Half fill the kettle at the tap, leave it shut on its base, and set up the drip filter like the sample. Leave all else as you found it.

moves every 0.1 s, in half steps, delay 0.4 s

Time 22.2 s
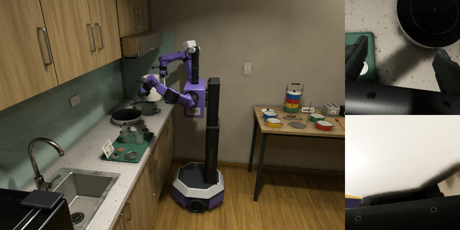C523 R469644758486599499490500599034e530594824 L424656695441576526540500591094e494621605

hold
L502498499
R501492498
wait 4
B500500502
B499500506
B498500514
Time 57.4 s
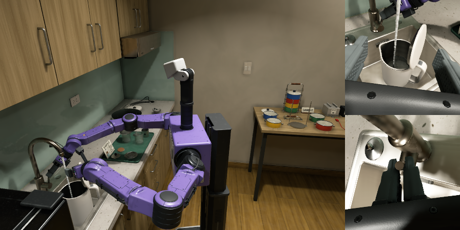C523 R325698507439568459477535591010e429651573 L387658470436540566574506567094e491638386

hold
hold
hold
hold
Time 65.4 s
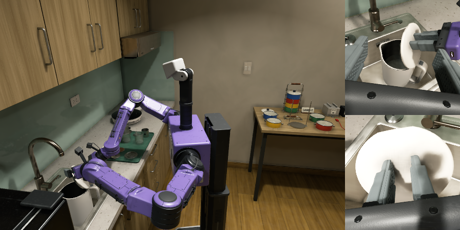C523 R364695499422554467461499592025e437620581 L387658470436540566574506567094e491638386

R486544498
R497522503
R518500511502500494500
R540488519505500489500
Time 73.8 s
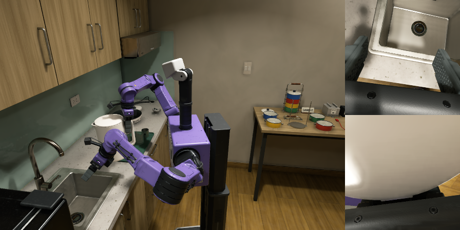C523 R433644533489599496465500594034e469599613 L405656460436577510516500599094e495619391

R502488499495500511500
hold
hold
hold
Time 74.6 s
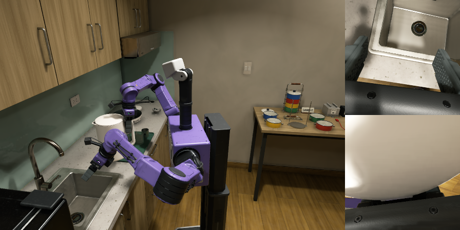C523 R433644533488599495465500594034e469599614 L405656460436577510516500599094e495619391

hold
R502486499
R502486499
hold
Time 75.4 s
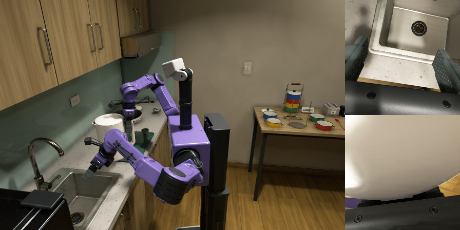C523 R433644532488599495465500594034e469599613 L405656459436577510516500599094e496620391

B500500521
L505498497 B500500530
R502486494497498512500 B500500539
B500500547
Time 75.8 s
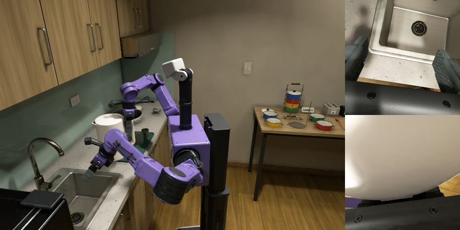C523 R433644532488599495465500594034e468599613 L405656459436577510516500599094e497619390

B500500555
B500500561
L506498500 B500500568
R502488499 B500500573
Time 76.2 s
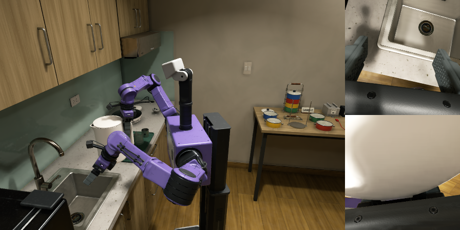C523 R432644524488599494457500590034e459599607 L411656449436577504507500600094e510620388

L506498500 B500500579
B500500583
L504498499 B500500586
B500500589
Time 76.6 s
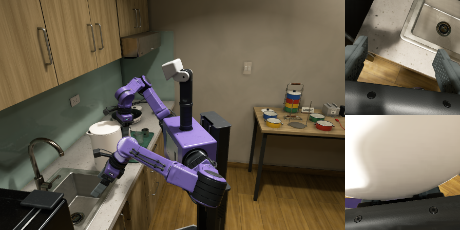C523 R432644508489599492441500581034e444599593 L424656430436577493490500599094e533620387

B500500590
L504498501 B500500592
R502486499 B500500591
R502486501492500506500 B500500591
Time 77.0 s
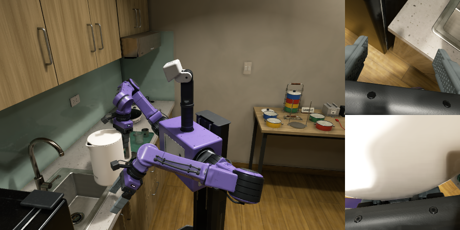C523 R438644484491599489422500563034e428599572 L450656407440577477464500593094e563620393

B500500588
B500500585
B500500581
B500500577
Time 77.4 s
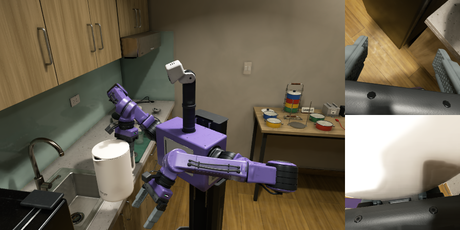C523 R447644465494599488410500544034e417599546 L476656393446577464445500583094e593620406

B500500572
B500500565
B500500558
L499498504 B500500551
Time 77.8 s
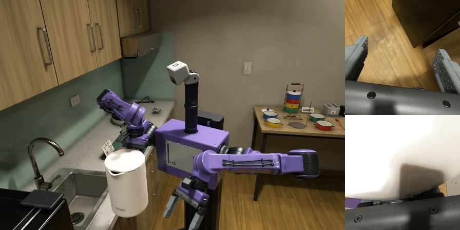C523 R463644447497599487402500520034e413599521 L509656384457577452425500566094e616620424

B500500544
R499488502 B500500535
B500500526
L499498504 B500500517
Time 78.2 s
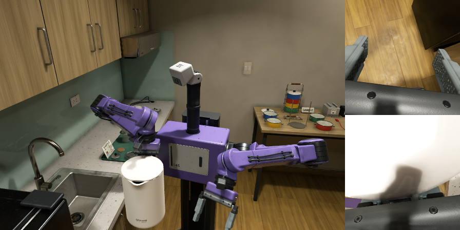C523 R475644438499599486400500503034e414599502 L532656384466576445415500553094e630620441

R497488503490502499500 L497498503 B500500509
B497500502
B491500500
B483500499
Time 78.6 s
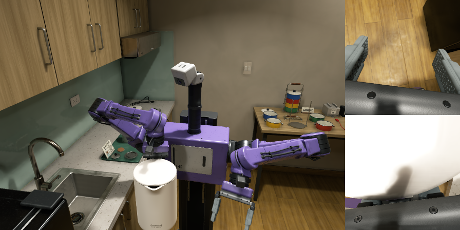C523 R482644434500599486400500495034e416599493 L542656385470576443411500546094e635620449

B475500500
B467500499
B459500500
B452500500
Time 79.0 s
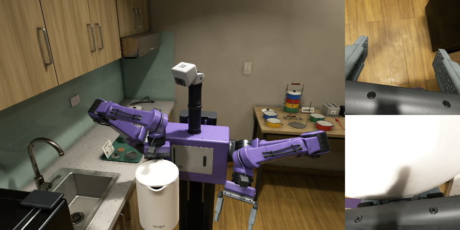C523 R482644435501599487400500496034e416599496 L542657386471577443411500546094e636620453

B446500500
B441500500
B435500500
B431500500
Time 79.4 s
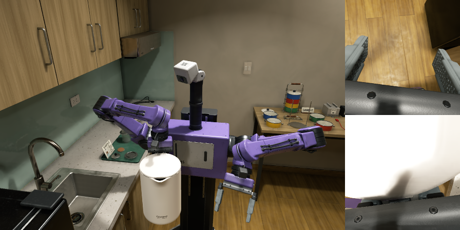C523 R485644451501599487400500496034e419599511 L546657402471577443411500546094e639620467

B427500500
B424500500
R502486501 B422500500
B421500499
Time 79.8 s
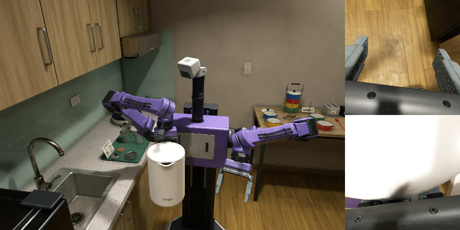C523 R491644476501599487400500496034e425599535 L551657427471577443411500546094e645620492

B421500499
B421500500
B423500500
B425500500
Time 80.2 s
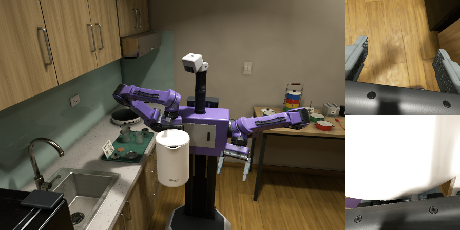C523 R497644506500599487400500496034e431599565 L558656457471577443411500546094e651620521

B429500500
B433500500
B437500500
B442500499
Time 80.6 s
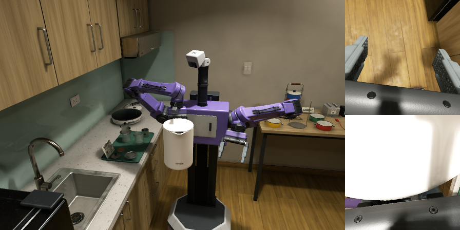C523 R504644536500599486400500496034e438599595 L564656487471576443411500546094e658620551

B448500500
B455500500
B462500500
B470500500
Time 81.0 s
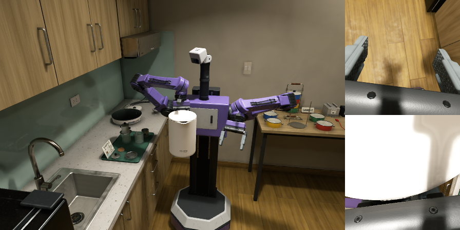C523 R510644561500599486400500496034e444599620 L570656512471576443411500546094e663620576

B478500500
B486500500
hold
B499500496
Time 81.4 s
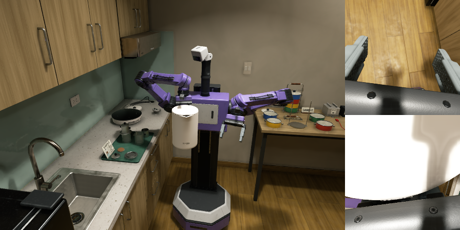C523 R513644577500599486400500496034e447599636 L573656528470576443411500546094e667620592

B501500489
B500500479
R499486504 L499498504 B500500470
B500500462
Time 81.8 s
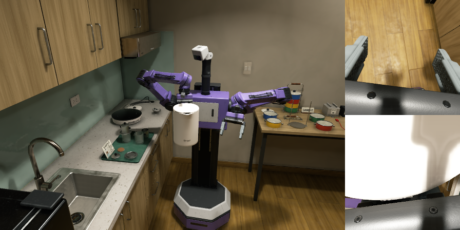C523 R514644581500599486400500496034e448599639 L574656531470576443411500546094e668620595

L498498506500502500500 B500500454
B500500447
R500488500 L499500502 B500500440
R499488502 B500500434
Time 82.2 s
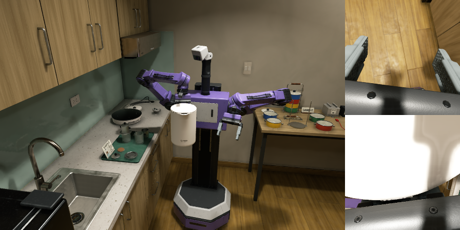C523 R508644584499599487400500503034e446599647 L564656530466576445415500552094e662620587

L499496504 B500500428
R499488504489500501500 B500500423
B500500418
R501486502489500501500 B500500414
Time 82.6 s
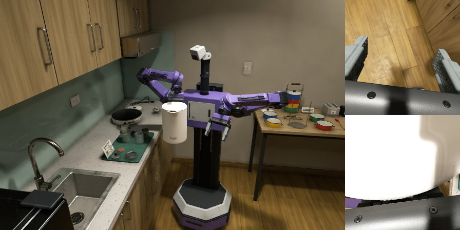C523 R497644591497599487401500517034e446599665 L546657530459577451423500564094e649620571

B500500412
B500500410
B500500409
R502488501 L503498503 B500500408
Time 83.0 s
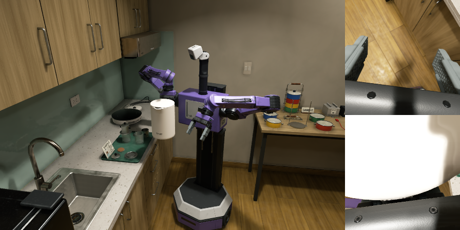C523 R482644608495599488409500540034e449599690 L514657537448577462441500581094e627619553

B500500409
B500500410
L503498503 B500500413
B500500416
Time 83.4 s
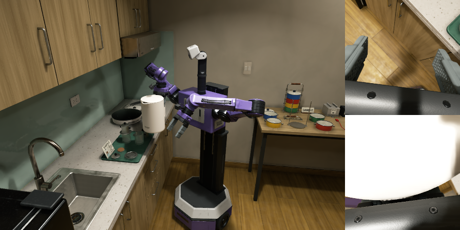C523 R472644626492599489419500559034e459599716 L488656549441577475460500592094e597619540

B500500420
B500500425
L504498499 B500500431
B500500437
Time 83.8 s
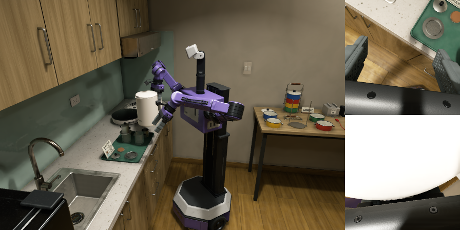C523 R465644648490599491436501577034e475599738 L462657569437577490484500599094e567619534

R503486497 B500500443
B500500451
B500500459
L505498497 B500500467
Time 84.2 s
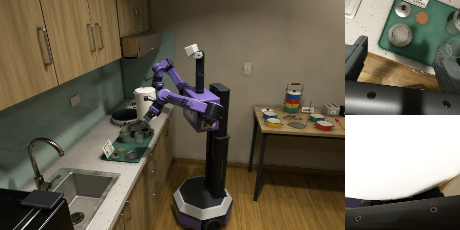C523 R464644667488599493453501588034e491599753 L445657591436577503504500600094e541619534

B500500475
B500500484
R501486496 L505498497500498500500 B500500493
hold
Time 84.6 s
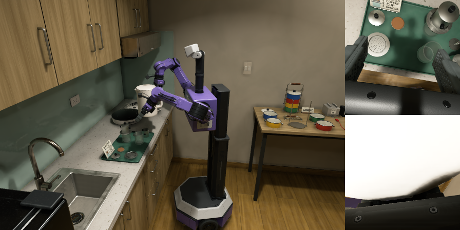C523 R466644679488599495465501594034e503599760 L437656606437577511517500599094e526619537

hold
hold
R501488498
hold
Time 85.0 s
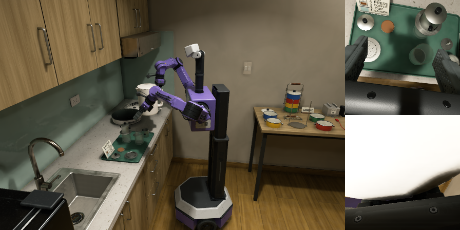C523 R467644682487599495469501595034e506599762 L435656611437577513520500598094e523619538

hold
R496496524497502510500 L494500500498498506500
R485504548497504510500 L483500502499498512500
R470516583497508510500e510546556 L472500505497498520500
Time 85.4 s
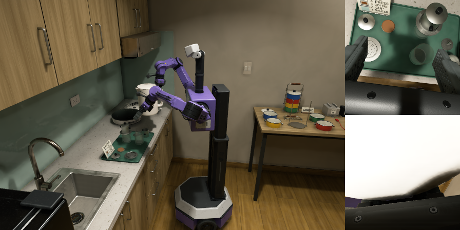C523 R466644682487599495469501595034e506599762 L435656610437577513520500598094e523619538

R457522608497510510500e509564569 L466500510498498522500
R449528623497512512500e515572574 L466500510496498522500
R445530630495512509500e526574573 L471500507499496520500
R444528634495512511500 L481498503498498514500
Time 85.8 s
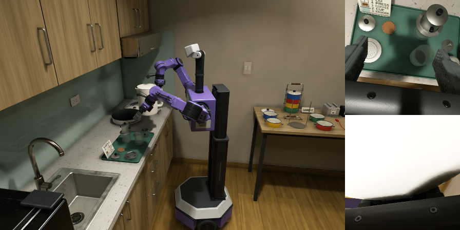C523 R465646687487599496470500596034e507601765 L433657610434574512519501598094e522619538

R445524634495512511500e531578564
R444518638497512512500e529576555
R444512638497512510500e527570547
R444506640497512510500e528560536
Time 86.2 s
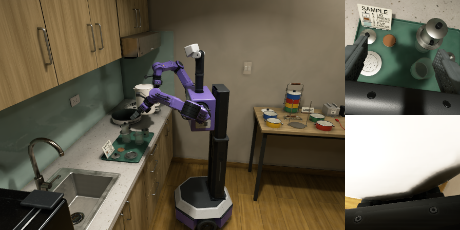C523 R456652706487599497477500597034e509612777 L428657612426567510517505598094e520619539

R444500640497512512500e525558531
R444496640497512512500e518552526
R444494640496512514500e513544520
R444494640497512512500e508534515
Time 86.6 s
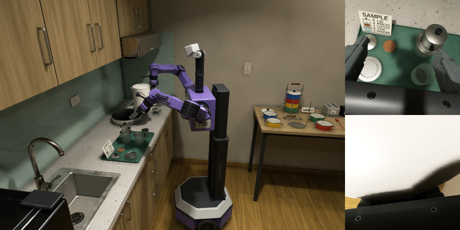C523 R448656727487599498484500599034e513622785 L427657612425566510517505598094e520618539

R444494640499512512500e504522509
R444492640499512512500e497514505
R444492640499512512500e489506501
R444490640499512512500e482498497
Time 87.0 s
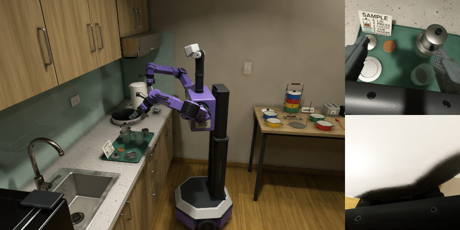C523 R440658746487599498489501599034e516628788 L427657612425566510517505598094e520619539

R444490640501512513500e473492491
R442490640503512513500e464486486
R443492638503512513500e458488480
R447504631503512513500e452490479 Le498494499
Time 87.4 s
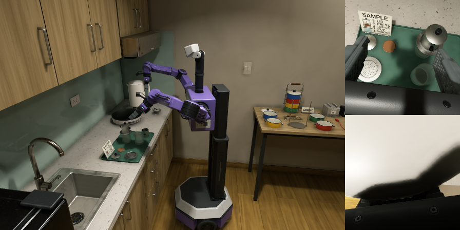C523 R430660770488599497497502600034e516629789 L427657612425566510517505598094e520619539

R452522618503512513500e449498480
R463548594e459512491 Le497494497
R472570565503506511500e471528501
R484574535e487532511 Le497490497
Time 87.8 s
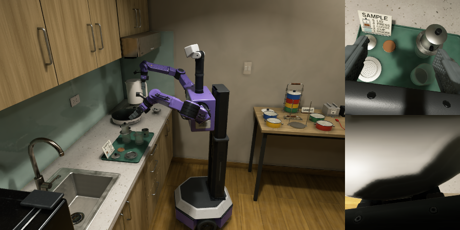C523 R421661792487599498503503600034e510627785 L427657612425566510517505598094e520619540

R492568514e498534516
R498540501501500511500e502522515 Le497490497
R500514494e504514509
Re502506507 Le497492497
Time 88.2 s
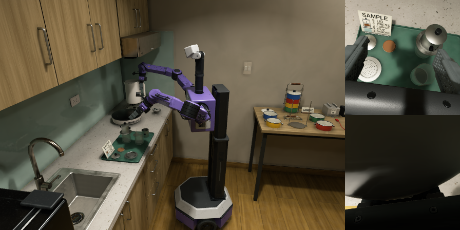C523 R416673805487599499508502600034e504630783 L427657612425566510517505598094e520620540

Re504504507 Le499494498
Re504504509 Le497488497
Re503504511 L505498495e495488497
Re503504511 Le495488495
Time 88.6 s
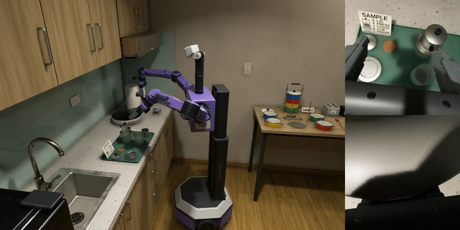C523 R416680806487599499508502600034e504632784 L427657612425566510517505598094e520620540

Re503504511 Le495488495
Re503504511 Le495488495
Re503504511 Le493492494
hold
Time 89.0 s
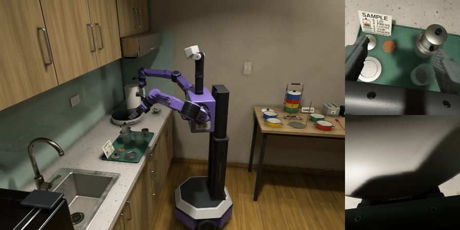C523 R415680805487599499508502600034e504632784 L427657612425566510517505598094e520620540

hold
R500496500
R500508500
R498520499503500511500
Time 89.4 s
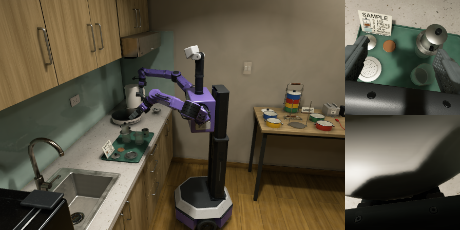C523 R415680805487599499508502600034e504632784 L427657612425566509517505598094e521619540

R501522498
R501510496
hold
hold
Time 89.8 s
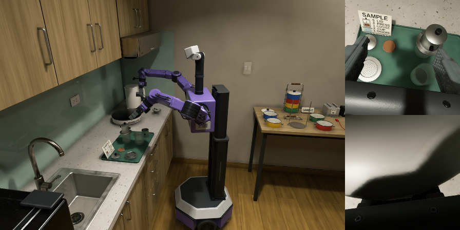C523 R415682806486599499508502600034e505634785 L427657612425566510517505598094e521620540

R501488498
hold
hold
R501498498500500500521 L505498497499500502485
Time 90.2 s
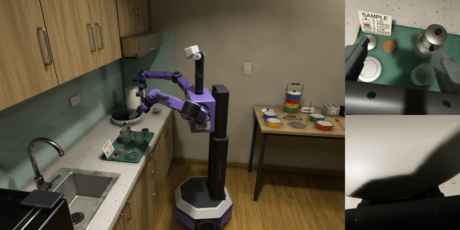C523 R415686805485599501508500600034e506635785 L427657612425566510517505598094e521620540

hold
R502502499501500498500
hold
R499502504 L498504499501498498500
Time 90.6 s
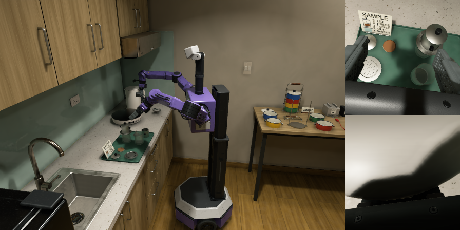C523 R415685805485599501508500600046e505635785 L427657612425566510517505598086e521620540

R506482502501500504500 L498520491502496494500
R513456499501500511500 L500542477503492490500
R519428497501500519500 L500572463502488484500
R524408496502500525500 L499596450503484480500
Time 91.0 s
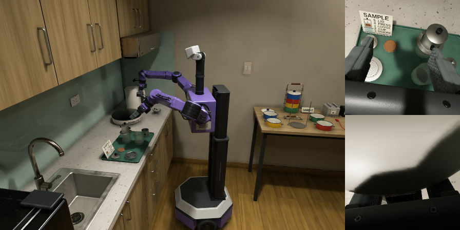C523 R415686805486599501508500600055e505635785 L428657612425565510517506598079e521619540

R526394497502500532500 L498612444502480478500
R527386493502500538500e570542533 L498622439502480476500
R531388475504506540500e562564533 L500626438503478474500
R537394454506512539500e559576528 L500626438503478474500
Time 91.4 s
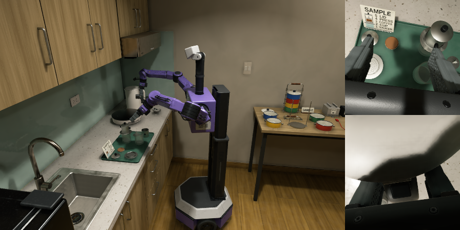C523 R418677805479598502508500600055e511635788 L427665607429570507513503599079e520622539

R545412431505522535500e548572521 L500622438503478474500
R550428414505528528500e538558514 L499616442502480476500
R551444402505530522500 L501600449502482478500
R549452401504530518500 L501580459501486482500
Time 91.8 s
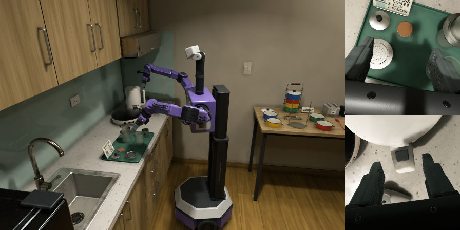C523 R421663803462593503508500600055e521643793 L427682599437578501503501600079e518626538

R544464412502526515500 L501550473
R535472431501522511500
R524484455500514506500
R513492476 L500502500
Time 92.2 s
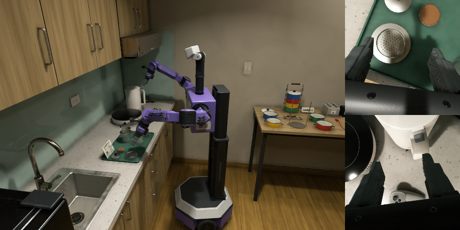C523 R428651791449585512522499598055e526651794 L427699591448585496493500600079e515630538

hold
hold
R500500500500500500500
R500500500
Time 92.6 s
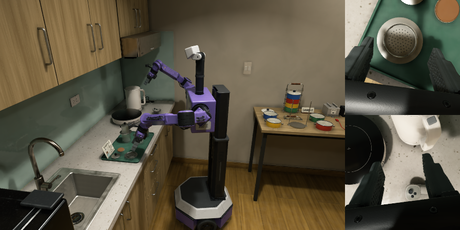C523 R434647780446582519533500594055e527651795 L427703588451587495490500600079e514631538

hold
hold
hold
R500502500 L498500499
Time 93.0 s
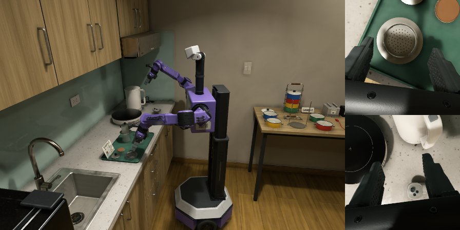C523 R434647780446582519533500594055e527651795 L427704588451587495490500600079e514631538

hold
hold
hold
hold
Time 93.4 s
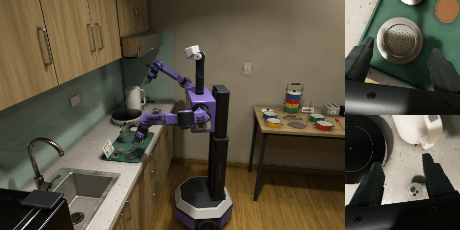C523 R434647780446582519533500594055e527651795 L427704589451587495490500600079e514631538

hold
hold
hold
hold
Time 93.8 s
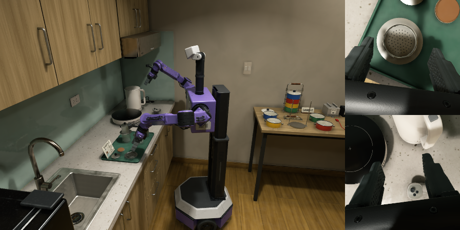C523 R434647780446582519533500594055e527651795 L427704588451587495490500600079e514631538

L492516500e487492503
L482534497
L474552495
L470562494
